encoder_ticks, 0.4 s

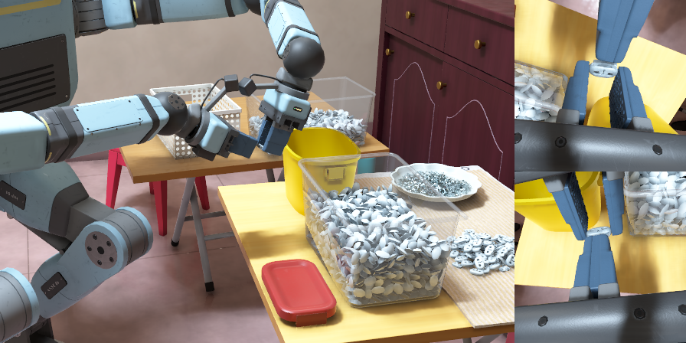R joints 83 18 -94 100 -144 35 -125, 610 121 189, 51 72 -47, 82 -57 0, 0. L joints 97 34 -103 86 119 -76 101, 637 159 186, -21 -31 -93, -82 57 0, 23. Torso joints 26. Camera 1321 -969 671, -49 78 -38, 84 54 1
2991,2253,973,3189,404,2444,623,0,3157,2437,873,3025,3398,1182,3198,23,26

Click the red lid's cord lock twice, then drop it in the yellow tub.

2985,2239,970,3166,402,2436,620,0,3157,2437,873,3025,3398,1181,3199,12,26
